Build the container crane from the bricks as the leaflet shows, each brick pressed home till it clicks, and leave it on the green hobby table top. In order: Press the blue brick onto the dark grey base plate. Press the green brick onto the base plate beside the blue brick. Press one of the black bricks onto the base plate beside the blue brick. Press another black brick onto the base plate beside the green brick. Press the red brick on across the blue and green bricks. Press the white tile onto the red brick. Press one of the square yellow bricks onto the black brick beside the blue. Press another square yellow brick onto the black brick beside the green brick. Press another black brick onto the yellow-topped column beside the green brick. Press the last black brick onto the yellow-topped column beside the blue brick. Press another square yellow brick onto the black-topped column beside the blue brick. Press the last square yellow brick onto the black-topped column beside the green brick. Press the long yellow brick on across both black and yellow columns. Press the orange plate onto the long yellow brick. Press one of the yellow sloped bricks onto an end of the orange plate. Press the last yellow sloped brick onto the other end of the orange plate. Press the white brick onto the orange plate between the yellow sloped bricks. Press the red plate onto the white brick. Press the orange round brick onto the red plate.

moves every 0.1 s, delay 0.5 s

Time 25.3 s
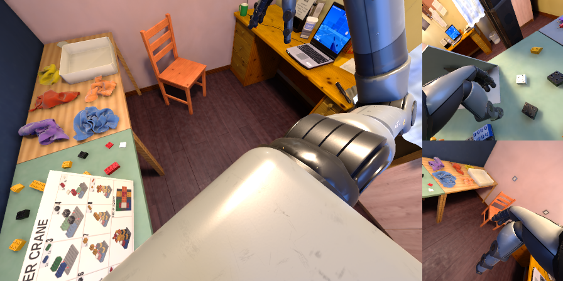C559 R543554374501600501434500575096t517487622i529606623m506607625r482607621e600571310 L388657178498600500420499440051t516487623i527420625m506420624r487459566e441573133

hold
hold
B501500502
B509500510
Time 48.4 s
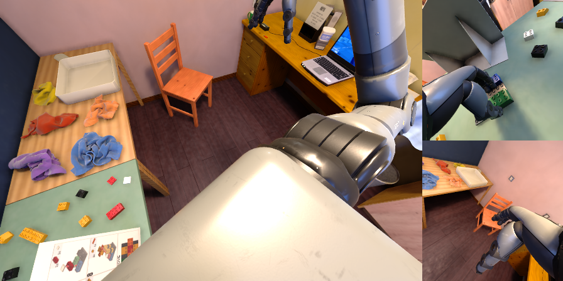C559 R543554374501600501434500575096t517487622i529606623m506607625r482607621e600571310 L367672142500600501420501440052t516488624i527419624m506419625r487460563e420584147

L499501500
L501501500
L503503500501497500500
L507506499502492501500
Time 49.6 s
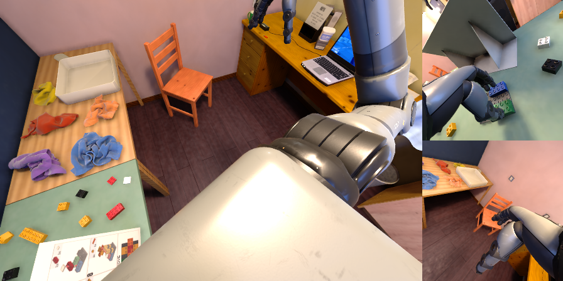C559 R543554374501600501434500575096t517487622i529606623m506607625r482607621e600571310 L374668139498600505441503419055t517489624i527418624m506418624r487460567e434586141

L562498452498462497500e551507510
L563496456498465497500e546504511
L558494462498470497500e539501511
L549493471498476497500e530500510
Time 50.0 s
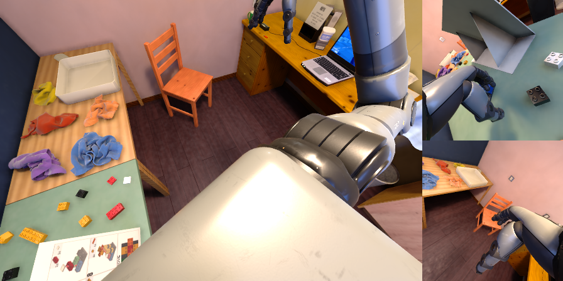C559 R543554374501600501434500575096t517487622i529606623m506607625r482607621e600571310 L391671123496600506493505400055t517489624i527418624m506418624r487460567e456593142

L534495481498484498500e520500508
L518498490499492499500
hold
hold
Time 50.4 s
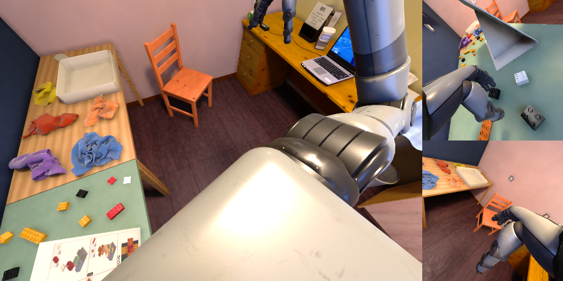C559 R543554374501600501434500575096t517487622i529606623m506607625r482607621e600571310 L417669103498600502545503411055t517489624i527418624m506418624r487460567e475595146

L499500500
hold
L500502500
L500510501
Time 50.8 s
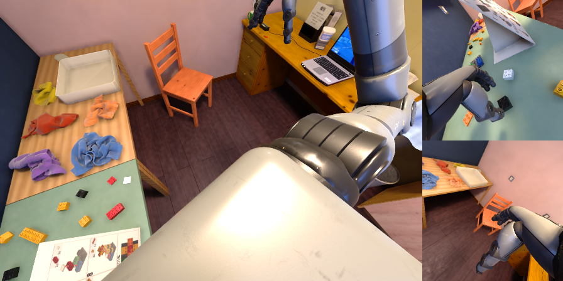C559 R543554374501600501434500575096t517487622i529606623m506607625r482607621e600571310 L427668098500600500558500419055t517489624i527418624m506418624r487460567e481595148

L500514501499499500500
L500511500
hold
L500501500
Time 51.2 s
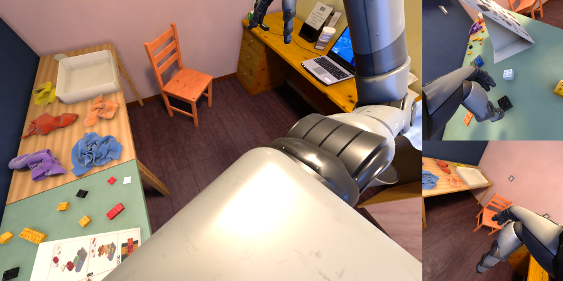C559 R543554374501600501434500575096t517487622i529606623m506607625r482607621e600571310 L427668098500600500558500418055t517489624i527418624m506418624r487460567e481595148

hold
hold
hold
hold
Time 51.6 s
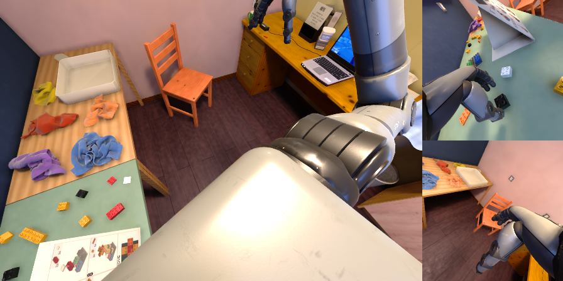C559 R543554374501600501434500575096t517487622i529606623m506607625r482607621e600571310 L427673098500600499559500419055t517489624i527418624m506418624r487460567e479596148

L500509499501501500500t500495500i500505500m500504500
L500517499m500505500
L499518499t500495500i500505500m500505500
L499514500t500496500i500504500m500505500
L500509500t500496500i500504500m500505500
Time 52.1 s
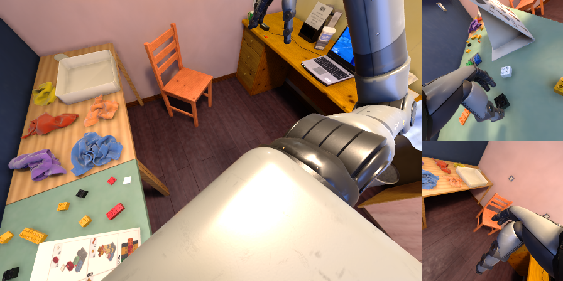C559 R543554374501600501434500575096t517487622i529606623m506607625r482607621e600571310 L427673098500600499559500419055t517489624i527418624m506418624r487460567e479596148

L500505500t500496500i500504500m500505500
Lt500496500i500504500m500505500
Lt500496500i500504500m500505500
Lt500496500i500504500m500505500
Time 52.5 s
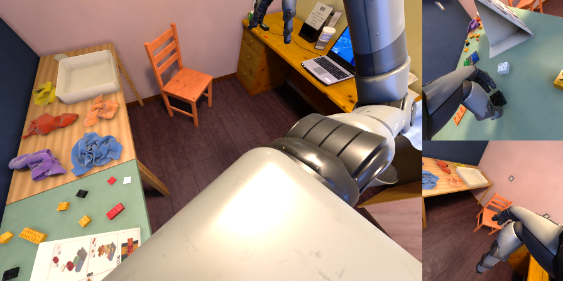C559 R543554374501600501434500575096t517487622i529606623m506607625r482607621e600571310 L427680098500600500558500418044t517484624i526424624m506424625r487460567e474597147

L500499500t500496500i500504500m500505500
L500496500t499499500i500504500m500502500
L501493500t499500500i500504500m500499500
L500490500t500495499i500500499m500502499
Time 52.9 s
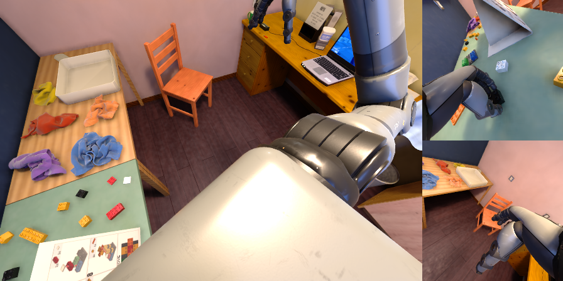C559 R543554374501600501434500575096t517487622i529606623m506607625r482607621e600571310 L427681098500600500558500418033t517479624i526429624m506430625r487460567e473597147

L500488500t501491498i500501499m500504498r500500498
L500492500t502487497i500503499m500506498r500500497
Lt501489498
L500500500i500505499r500500497
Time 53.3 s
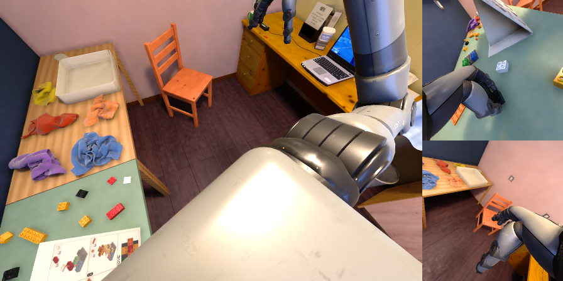C559 R543554374501600501434500575096t517487622i529606623m506607625r482607621e600571310 L427679098500600500558500418030t517479624i525433625m506432625r487460567e475597147

Lr500500497
L500496500r500500497
L500480500
L500466500r500500497
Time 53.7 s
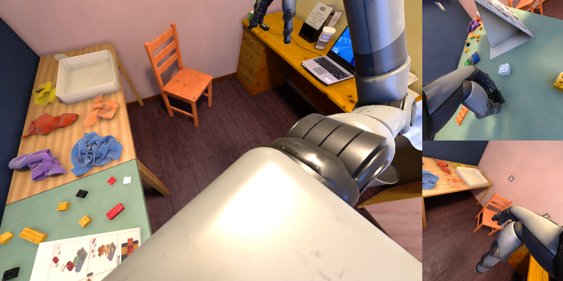C559 R543554374501600501434500575096t517487622i529606623m506607625r482607621e600571310 L427676098500600500558500418027t517476623i525432624m506433624r487459564e477597147

L500474500
L500491501
Lr500499498
hold
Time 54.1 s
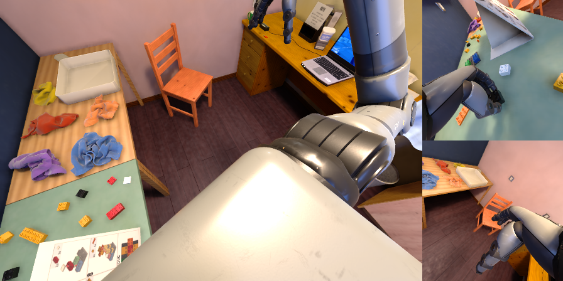C559 R543554374501600501434500575096t517487622i529606623m506607625r482607621e600571310 L427673098500600500558500418027t517476623i525432624m506433624r487459561e479596148

hold
Lr500498499
L499499501500501500500
L490500505500504500500
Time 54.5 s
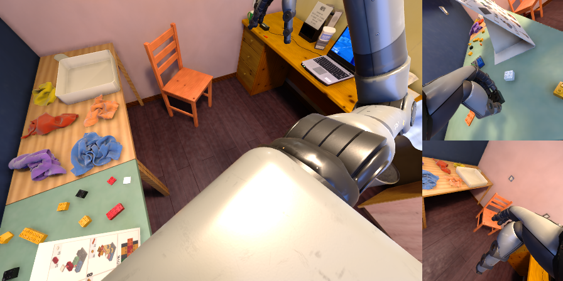C559 R543554374501600501434500575096t517487622i529606623m506607625r482607621e600571310 L427666098500600500558500418027t517476623i525432624m506433624r487459558e482595148

L474501513500510500500
L456502523500517500500e479500492
L442502533500524500500e470497488
L434501544500530500500e462496487
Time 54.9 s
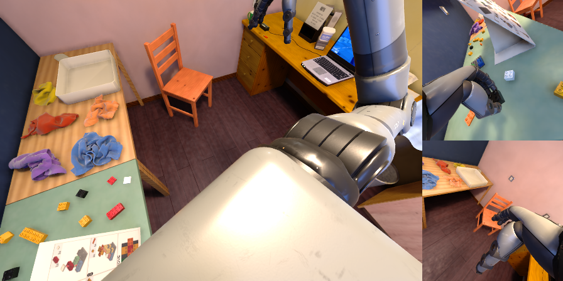C559 R543554374501600501434500575096t517487622i529606623m506607625r482607621e600571310 L427666098500600500557500418027t517476623i525432624m506433624r486457556e481595148

L431499555500535500500e455495488
L434497563500538500500e451492490
L441495567500539501500e448489492
L452495566500540500500e449487497
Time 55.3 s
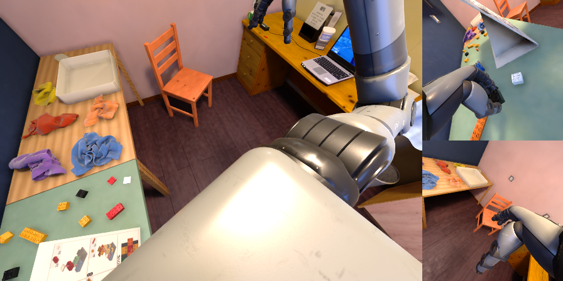C559 R543554374501600501434500575096t517487622i529606623m506607625r482607621e600571310 L410667107500600500536500407027t517476623i525432624m506433624r486457556e473595145

L464494562501539500500e452486500
L475494554501536500500e458485502
L484495544500531500500e465484502
L491496533500526500500e472484502
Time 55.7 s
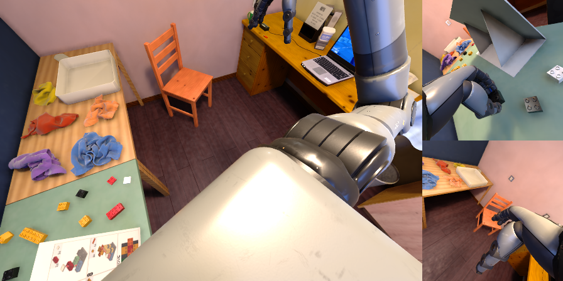C559 R543554374501600501434500575096t517487622i529606623m506607625r482607621e600571310 L382666133500600500482500402027t517476623i525432624m506433624r486457556e452591140

L495497523501521500500e479486502
L498498514501514500500e487490501
L500499507501507500500e494495500
hold
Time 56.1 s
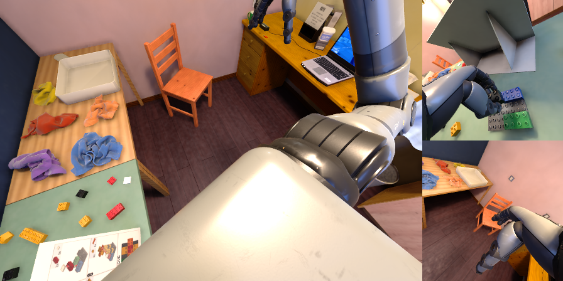C559 R543554374501600501434500575096t517487622i529606623m506607625r482607621e600571310 L371663157500600499433500425027t517476623i525432624m506433624r486457556e434585141

hold
L502508499
L503517499
L501523500
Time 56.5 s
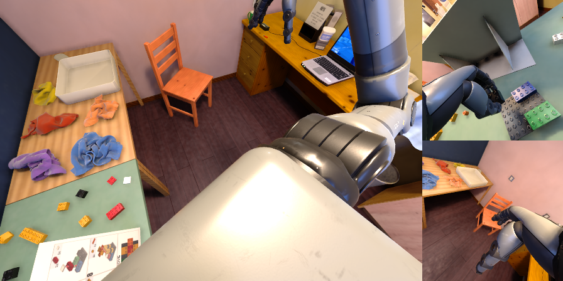C559 R543554374501600501434500575096t517487622i529606623m506607625r482607621e600571310 L370662164500600500418500442027t517476623i525432624m506433624r486457556e427580141

L498523500500500501500
L497519500
L499513500
L501508500
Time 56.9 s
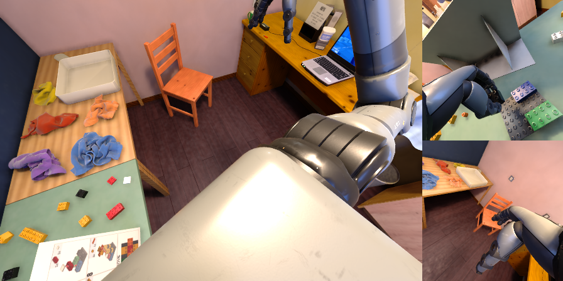C559 R543554374501600501434500575096t517487622i529606623m506607625r482607621e600571310 L370666164500600500418500442027t517476623i525432624m506433624r486457556e427582142

L500505500
hold
hold
hold
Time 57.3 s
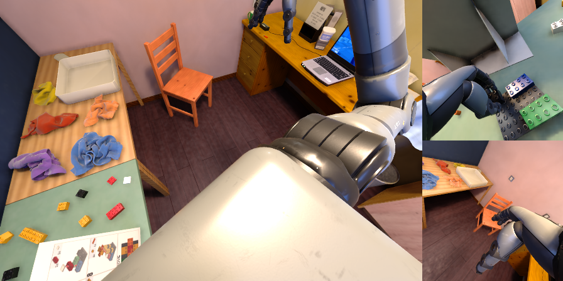C559 R543554374501600501434500575096t517487622i529606623m506607625r482607621e600571310 L369674164499600501418500442027t517476623i525432624m506433624r486457556e425586145

hold
hold
L501504501500501500500t502483496i499508498m500509497r500501501
L502507501499502499500t503473492i499513497m500514495
L501508501t503472491i499514496
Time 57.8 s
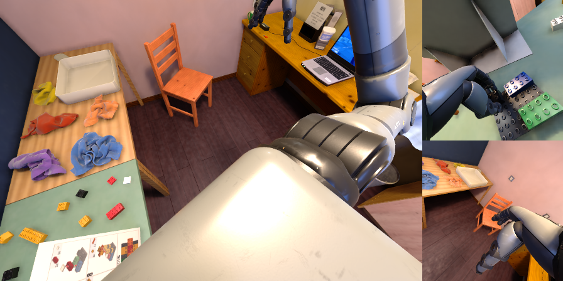C559 R543554374501600501434500575096t517487622i529606623m506607625r482607621e600571310 L369675164499600500418499442027t517476623i525432624m506433624r486457556e425587146

L500506501t503472491i499514496m500515495
hold
hold
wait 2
L500505500
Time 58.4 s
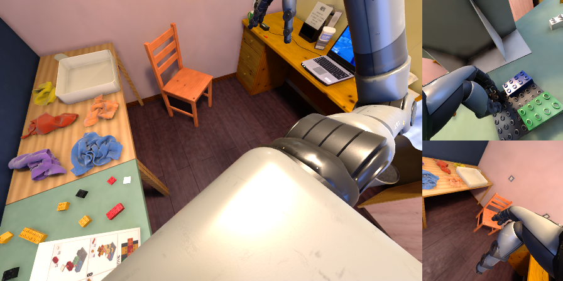C559 R543554374501600501434500575096t517487622i529606623m506607625r482607621e600571310 L370678164500600500417500444026t517475623i525433624m506433624r486458557e424588148

L500509500
L500512499
L500512500
L500512500
hold
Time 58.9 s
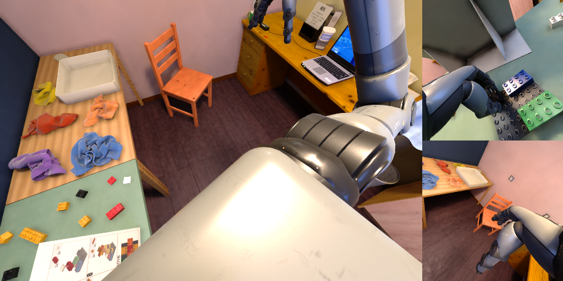C559 R543554374501600501434500575096t517487622i529606623m506607625r482607621e600571310 L370678164500600500417500444026t517475624i525433624m506434625r486458557e424588148

L500508499
L500505499
L500502499
L500499500
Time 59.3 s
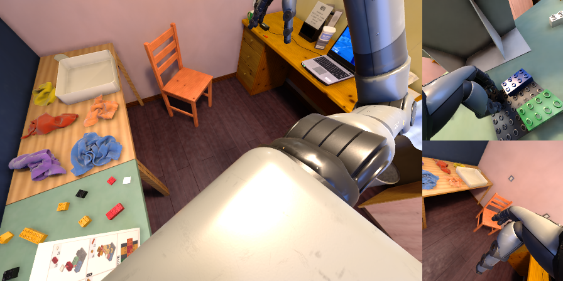C559 R543555374500600500434500575096t517487622i529606623m506607625r482607621e599571309 L368680164499600499417499444025t517475623i525433624m506434625r486458557e422589148

L500499500
hold
hold
Lt502478494i499510498m500511496
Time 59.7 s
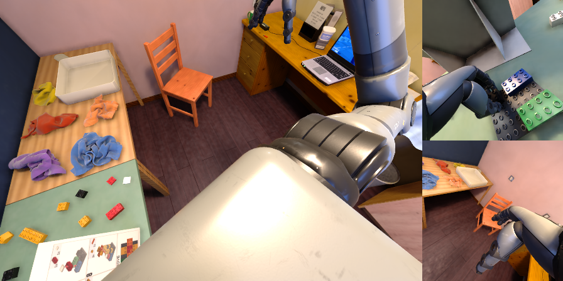C559 R543554374501600500434500575096t517487622i529606623m506607625r482607621e600571310 L369679164499600499417499444026t517475623i525433624m506434625r486458557e423589148

Lt500492499i500503500m500504499
Lt500501500i500499500m500499500
Lt500501500m500499500
Lt500501500i500498500m500498500
Lt500502500i500498500m500498500
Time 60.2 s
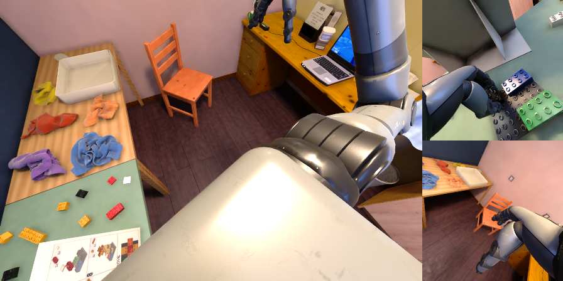C559 R543554374501600501434500575096t517487622i529606623m506607625r482607621e600571310 L370679164500600500417500444026t517475623i525433624m506434625r486458557e424589148

Lt500505500i501494500m500493500r500501501
Lt500510499i501489500m500489499r500501505
Lt500508500i501492500r500502506
Lt500504500r500501506
Lr500501505
hold
Lr500500502
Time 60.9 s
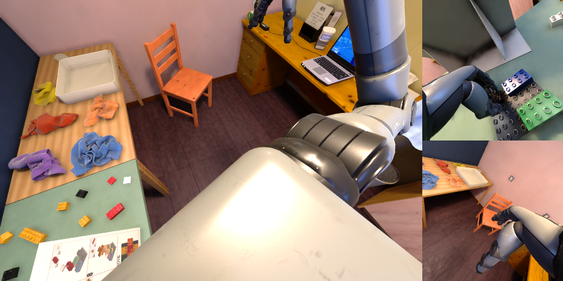C559 R543554374501600501434500575096t517487622i529606623m506607625r482607621e600571310 L370679164500600500417500444038t517481624i526427625m506427625r487458558e424589148

hold
L500498500
L500494500
L500489500
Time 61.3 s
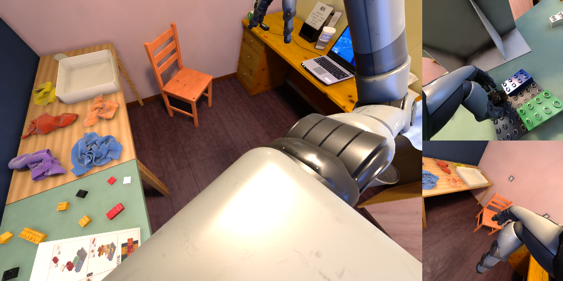C559 R543554374501600501434500575096t517487622i529606623m506607625r482607621e600571310 L370679164500600500417500444050t517487624i527420625m506420624r487460565e424589148

L500485500
L501481499
L502476498
L505471494
L514469484
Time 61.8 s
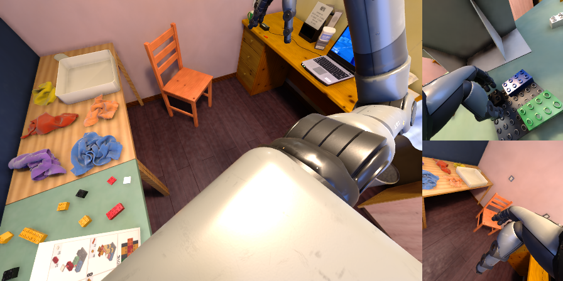C559 R543554374501600501434500575096t517487622i529606623m506607625r482607621e600571310 L370677164500600500417500444050t517487624i527420625m506420624r487460567e424587147

L523469474
L530473467e531474478
L533477463
L534485461
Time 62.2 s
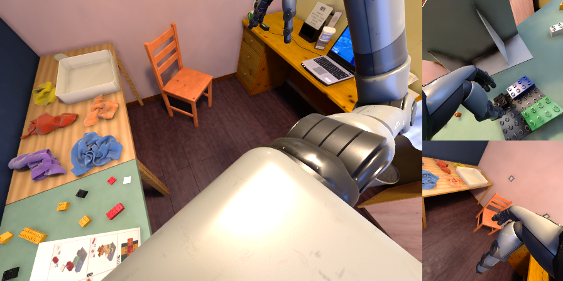C559 R543554374501600501434500575096t517487622i529606623m506607625r482607621e600571310 L370668164500600499417499444050t517487624i527420625m506420624r487460567e427582142

L534493461
L530502466
L524510473
L513517484
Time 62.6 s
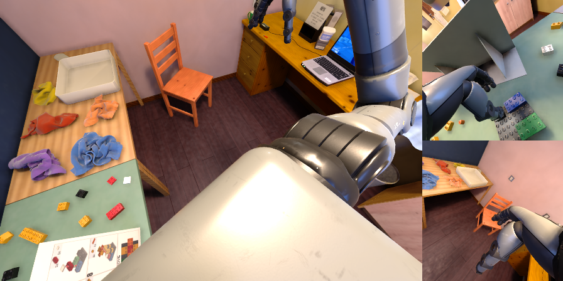C559 R543554374501600501434500575096t517487622i529606623m506607625r482607621e600571310 L381656152499600499417499444050t517487624i527420625m506420624r487460567e440572133

L505519494
L500512500
hold
hold
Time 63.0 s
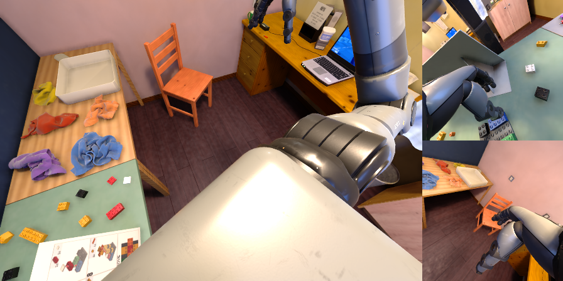C559 R543554374501600501434500575096t517487622i529606623m506607625r482607621e600571310 L394654137500600500417500444050t517487624i527420625m506420624r487460567e451568130

hold
hold
B500500504
B500500510
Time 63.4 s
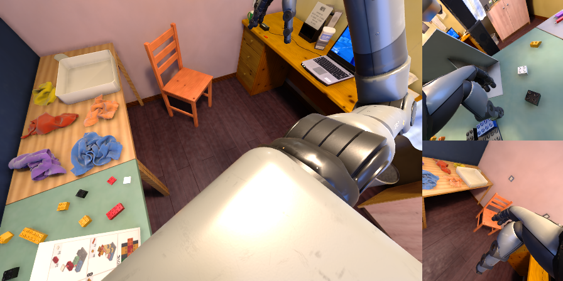C559 R543554374501600501434500575096t517487622i529606623m506607625r482607621e600571310 L397660134500600500417500444050t517487624i527420625m506420624r487460567e451571130

B500500519
B500500527
R499500500 L500500499 B500500534
B500500540
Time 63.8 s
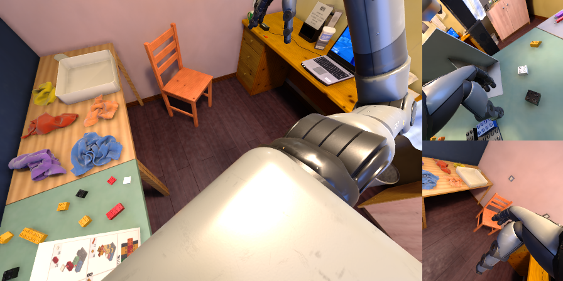C559 R543554374501600501434500575096t517487622i529606623m506607625r482607621e600571310 L396660134500600500417500444050t517487624i527420625m506420624r487460567e451571130

B500500546
L501500500 B500500551
R499500500 B500500557
B500500562
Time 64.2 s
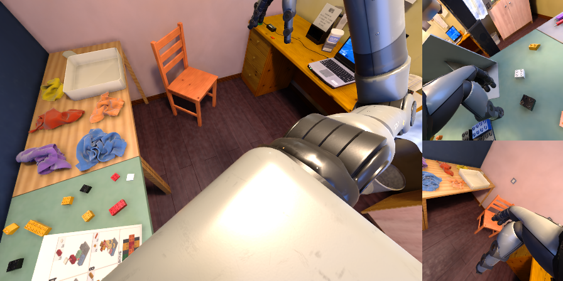C559 R543554374501600501434500575096t517487622i529606623m506607625r482607621e599571311 L396660134500600500417500444050t517487624i527420625m506420624r487460567e452571130

L500500499 B500500568
L500500499500499500500 B500500572
B500500576
B500500579
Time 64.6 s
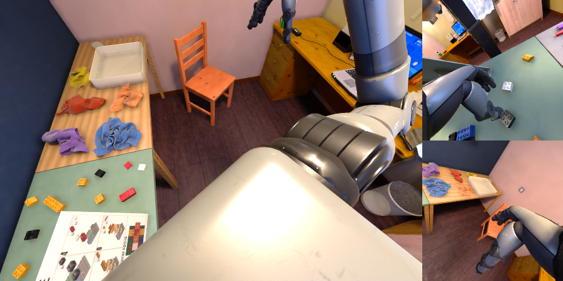C559 R543554374501600501434500575096t517487622i529606623m506607625r482607621e598571312 L397660134500600500417500444050t517487624i527420625m506420624r487460567e453571129

B500500582
B500500584
R499500500 B500500585
B500500586
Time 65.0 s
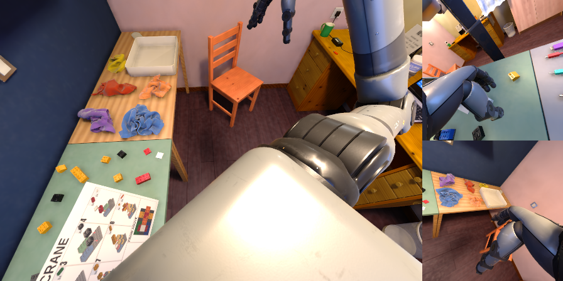C559 R542554374501600501434500575096t517487622i529606623m506607625r482607621e598571313 L397660134500600500418500443050t517487624i527420625m506420624r487460567e454571129

B500500586
B500500585
B500500584
B500500582
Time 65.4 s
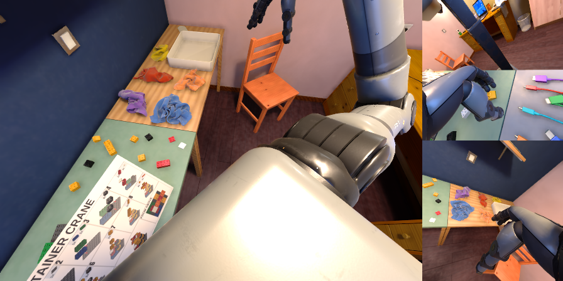C559 R542554374501600500434500575096t517487622i529606623m506607625r482607621e597571313 L397660134500600500418500443050t517487624i527420625m506420624r487460567e454571129

B500500579
B500500575
R501500500 B500500571
B500500568
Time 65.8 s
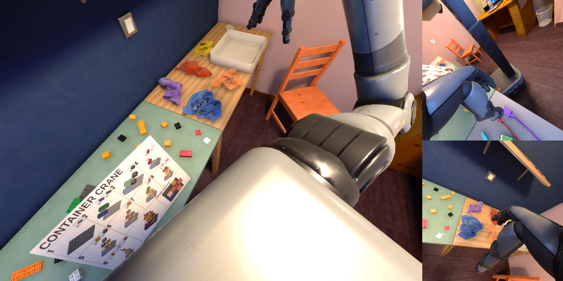C559 R542554374501600500434500575096t517487622i529606623m506607625r482607621e597571313 L397660134500600500418500443050t517487624i527420625m506420624r487460567e454571129

B500500562
B500500557
B500500550
R501500500 L500500501 B500500545
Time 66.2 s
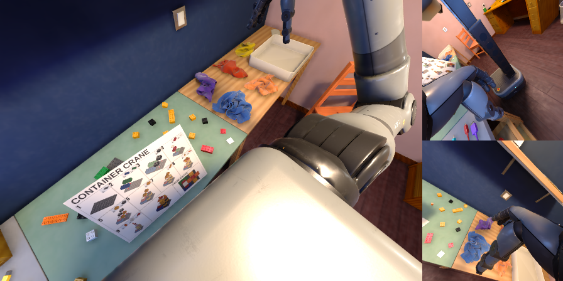C559 R542554374501600501434500575096t517487622i529606623m506607625r482607621e598571312 L397660134500600500418500443050t517487624i527420625m506420624r487460567e454571129

B500500538
B500500531
L499500500 B500500524
R501500500 B500500517
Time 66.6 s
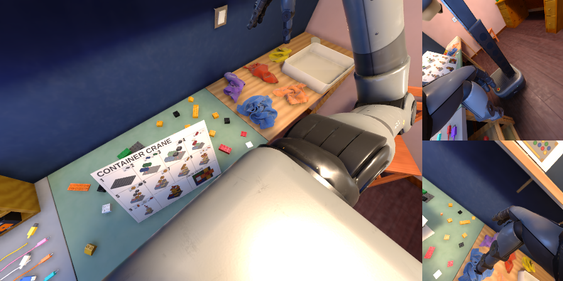C559 R542554374501600501434500575096t517487622i529606623m506607625r482607621e599571312 L397660134500600500418500443050t517487624i527420625m506420624r487460567e453571129

L499500501500501500500 B500500509
R501500500 B501500500
B507500487
B517500471
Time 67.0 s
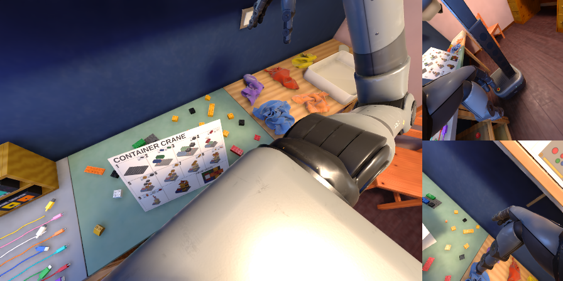C559 R543554374501600501434500575096t517487622i529606623m506607625r482607621e599571311 L397660134500600500418500443050t517487624i527420625m506420624r487460567e452571130

R499501502 B527499454
R498502504 L497500504 B534498441
L497499505 B539498433
L499499503 B541497431
